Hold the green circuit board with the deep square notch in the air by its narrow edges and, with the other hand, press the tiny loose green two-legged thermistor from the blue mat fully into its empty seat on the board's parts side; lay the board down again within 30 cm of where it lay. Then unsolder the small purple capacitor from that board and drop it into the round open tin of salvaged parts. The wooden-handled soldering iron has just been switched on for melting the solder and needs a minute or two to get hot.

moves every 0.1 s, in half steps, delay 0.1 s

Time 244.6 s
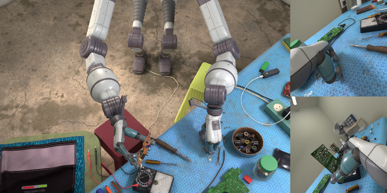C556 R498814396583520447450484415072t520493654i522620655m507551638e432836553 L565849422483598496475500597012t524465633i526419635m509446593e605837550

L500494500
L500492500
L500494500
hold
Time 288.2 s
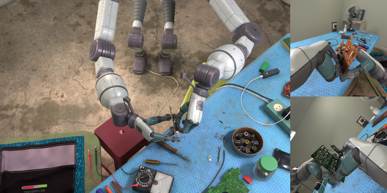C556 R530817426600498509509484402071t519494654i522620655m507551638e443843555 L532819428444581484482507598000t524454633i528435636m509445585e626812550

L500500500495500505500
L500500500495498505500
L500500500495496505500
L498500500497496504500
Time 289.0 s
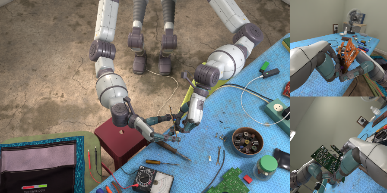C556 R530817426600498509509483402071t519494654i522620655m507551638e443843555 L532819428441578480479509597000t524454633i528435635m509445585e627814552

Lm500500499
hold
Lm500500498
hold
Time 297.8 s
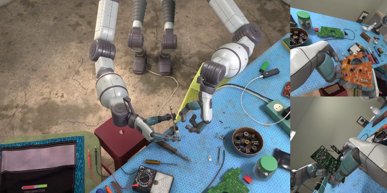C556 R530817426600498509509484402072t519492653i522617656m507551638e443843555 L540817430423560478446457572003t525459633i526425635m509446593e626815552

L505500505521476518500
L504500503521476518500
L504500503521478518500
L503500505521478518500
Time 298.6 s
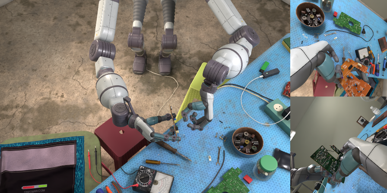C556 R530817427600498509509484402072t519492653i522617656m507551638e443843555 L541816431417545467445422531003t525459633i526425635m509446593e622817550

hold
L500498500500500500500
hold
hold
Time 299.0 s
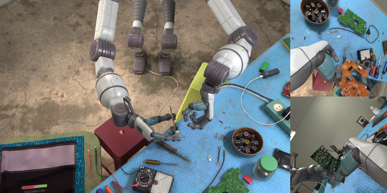C556 R530817427600498509509484402072t519492653i522617656m507551638e443843555 L541816431417544466446421529003t525459633i526425635m509446593e622817550

Lt515494503i500493504m500501505
Lt542475499i499456512m498488537
Lt555454485i501424502m496436561
Lt543440468i506419483m498382536
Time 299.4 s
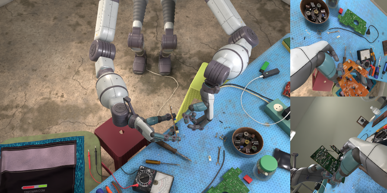C556 R530817427600498509509484402072t519492653i522617656m507551638e443843555 L541816431417544466446421529005t554445637i525397647m507442619e622817550

Lt511438459i510450478m500385496
Lt490455468i510480486
Lt487479485i506492493
Lt496500501i498507508m500501500
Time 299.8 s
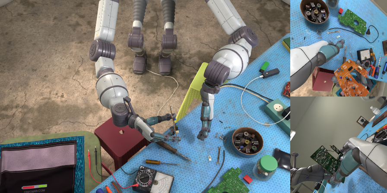C556 R530817427600498509509484402072t519492653i522617656m507551638e443843555 L541816431417544466446421529031t579375592i536330627m506318633e622817550

Lt496517512i489544528m499547522
Lt488534516i489584532m500606507
Lt473547511i494590518m502614463
Lt461553496i500567500m503573440
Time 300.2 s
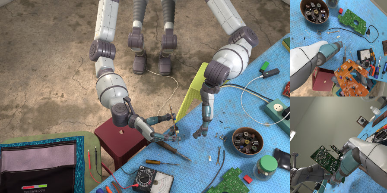C556 R530817426600498509509484402072t519492653i522617656m507551638e443843555 L541816431417544466446421529000t567398607i525391658m506400650e622817550

Lt470538494m502524456
Lt484520494i501514496
Lt491505496i501505499m500501495
L498500502t496502498i500502499m500500498
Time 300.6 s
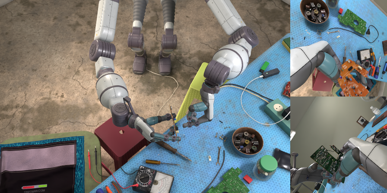C556 R530817427600498509509484402072t519492653i522617656m507551638e443843555 L541816431417544466446421529000t533443602i526439654m508446594e622817550

L492500501t498502499i500502500
L486500501500500502500t499501499i500499500e498498498
L484500501t499501499i500501500
L486498501500500502500i500502500
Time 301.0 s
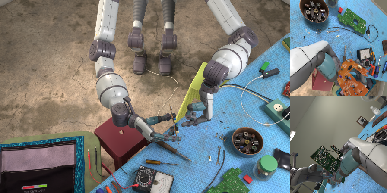C556 R530817427600498509509484402072t519492653i522617656m507551638e443843555 L539816432417544466446421529000t530445600i526439654m508445593e622817549

L489498502i500502500
L492500501i500501500
L494500501
L494500501
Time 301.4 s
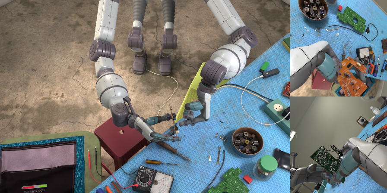C556 R530817427600498509509484402072t519492653i522617656m507551638e443843555 L537816432417543466447420529000t530446600i526440654m508445593e621817549

hold
hold
hold
hold
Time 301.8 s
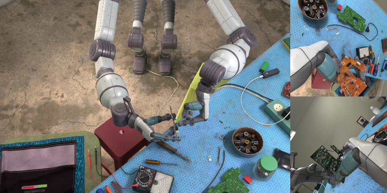C556 R530817427600498509509484402072t519492653i522617656m507551638e443843555 L536816432417543466447420529000t530446600i526440654m508445593e620817549

hold
L500502498
L501504496
L501504496
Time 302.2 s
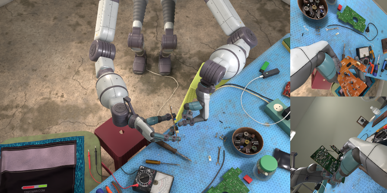C556 R530817427600498509509484402072t519492653i522617656m507551638e443843555 L537816432416543466447420529000t530446600i526440654m508445593e620818549

L500504498
hold
L498500500
L496500499
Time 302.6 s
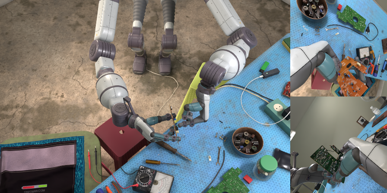C556 R530817427600498509509484402072t519492653i522617656m507551638e443843555 L537817431416543466447420529000t530446600i526440654m508445593e620818549

hold
hold
hold
hold
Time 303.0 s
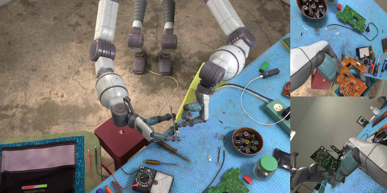C556 R530817426600498509509484402072t519492653i522617656m507551638e443843555 L536817431416543466447420529000t530446600i526440654m508445593e620818549

hold
hold
L500500502
L500502502500500502500
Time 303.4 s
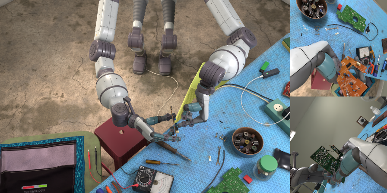C556 R530817426600498509509484402072t519492653i522617656m507551638e443843555 L536817431416543466447420529000t530446600i526440654m508445593e620818549

hold
L498504500499500504500
L496502499499502504500
L496502499499502504500
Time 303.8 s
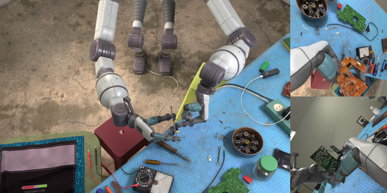C556 R530817427600498509509484402072t519492653i522617656m507551638e443843555 L536818431416541466449419529000t530446600i526440654m508445593e620819549

L496502499499500504500
L496504499499500506500
hold
hold
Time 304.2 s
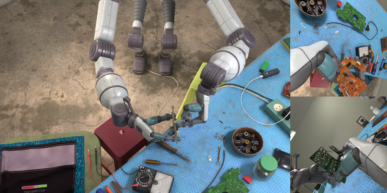C556 R530817426600498509509484402072t519492653i522617656m507551638e443843555 L535818431414538466452418530000t530446600i526440654m508445593e620820550

hold
hold
hold
L498502500501502504500
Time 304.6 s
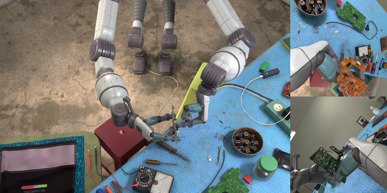C556 R530817426600498509509484402072t519492653i522617656m507551638e443843555 L535818431414538466452418530000t530446600i526440654m508445593e620820550

L498504500501502508500
L496504499501502508500
L496504499499502508500
L494504499498502510500
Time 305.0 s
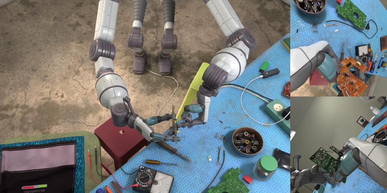C556 R530817426600498509509484402072t519492653i522617656m507551637e443843555 L535818431411533467457415531000t530446600i526440654m508445593e621823551

L496504499498502510500
Rm500503501 L496502499
Rm501504502
Rm500505503
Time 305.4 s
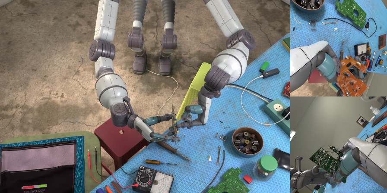C556 R530817426600498509509484402072t518492653i522617656m507551637e442843555 L535819431410529468461414532000t530446600i526440654m508445593e621824552

Rm499505504
Rm500505504
Rm499504504
hold
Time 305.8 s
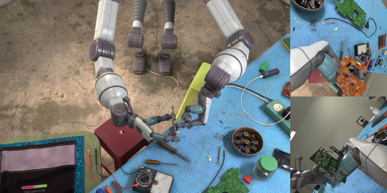C556 R530817426600498509509484402073t518492653i522617656m507553638e442843555 L535818431410529468461414532000t530446600i526440654m508445593e621824552

hold
L492502501
L488502500
Rm500499500 L486502500
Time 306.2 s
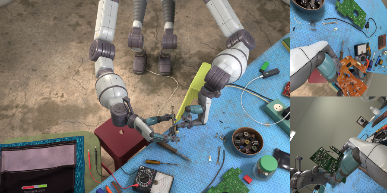C556 R530817426600498509509484402073t518492653i522617656m507553638e442843555 L535819431410529468461414532000t530446600i526440654m508445593e621825552

Rm500498500 L486500500
L486500500
Rm500499502 L486500500
Rm500501504
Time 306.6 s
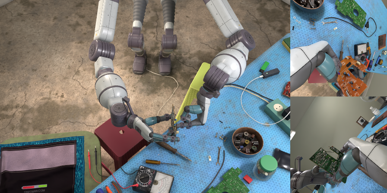C556 R529817426600498509509484402072t518492653i522617656m507551637e442843555 L534819431410529468461414532000t530446600i526440654m508445593e620825551

Rm500503505
hold
hold
hold
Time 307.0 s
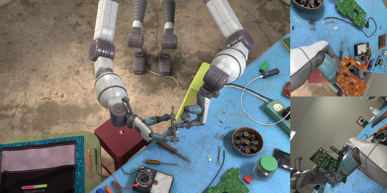C556 R529817426600498509509484402071t518492653i522617656m507550638e442843555 L534819431410529467461414532000t530446600i526440654m508445593e620825551

L486502500i500500499
L482502499500502502500
L480502498
Rm500504501 L480502498500502502500i500498500
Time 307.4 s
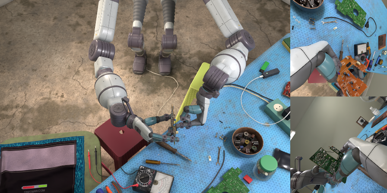C556 R528817426600498509509484402071t518492653i522617656m507550638e442843555 L533819431410529468461413532000t529446600i526441653m508445593e620825551

Rm500506501 L478502498i500497500
Rm499508502 L476502498500502502500
Rm499509505 L476500498i499496501
Rm498510508 L476500500499502504500
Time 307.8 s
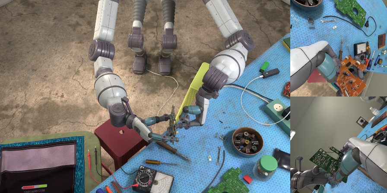C556 R528817426600498509509484402072t517492653i521618655m507552635e442842555 L532819430410528468462413532000t529446600i526440654m508445593e619825551

Rm499507507 Li499496501
hold
L478502500500502500500i499496501
hold
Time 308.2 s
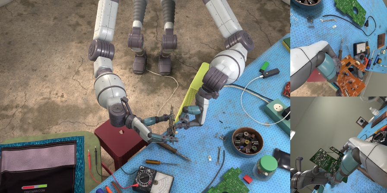C556 R528817426600499509509484402073t517492653i522618656m507554636e441842555 L532819430409527467463413532000t529446600i526439654m508445593e619826551

hold
L476502500
L474502499
L472502499500502502500
